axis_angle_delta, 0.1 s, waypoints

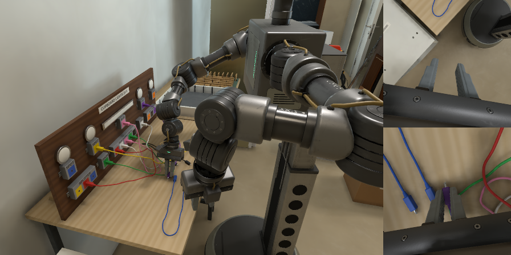R 454 86 846, 7 28 -96, 97 -26 0, 12. L 299 503 1101, 8 -24 -97, -94 -34 0, 32. Base. Camera 297 962 1572, 6 -87 -49, -100 -6 0

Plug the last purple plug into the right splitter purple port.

right position: -0.2 -1.1 3.4; rotation: -0.61 0.78 0.15 0.2; gripper: 0.0
left position: 0.0 0.0 0.0; rotation: 0.11 0.00 -0.99 0.1
base: 0.0 0.0 0.0
